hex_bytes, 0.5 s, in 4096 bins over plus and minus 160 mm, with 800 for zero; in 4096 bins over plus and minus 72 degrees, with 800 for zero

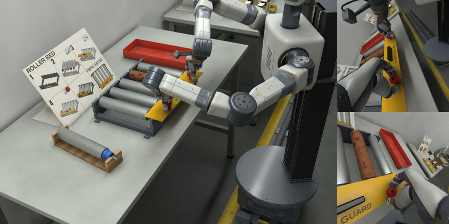R 57 922 1472, -1 100 0, -21 0 98, 31, tips 15 24 124, 24 69 125, 6 69 125, -10 40 66, -21 39 59. L -54 925 1260, -1 100 1, -20 0 -98, 31, tips 15 -23 124, 23 -70 125, 6 -70 125, -10 -40 66, -22 -39 60. Base. Camera 1032, -3 60 80, 100 5 0

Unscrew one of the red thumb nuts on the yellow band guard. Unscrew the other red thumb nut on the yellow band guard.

8058008038087F8495E968389C17517E67227C17FA7307AF8017FF7D87F77FF7E07FD7FD7FE803806483E4C8236BA7917F48AC7CE80089F7C08008007E68087F67EE800800800
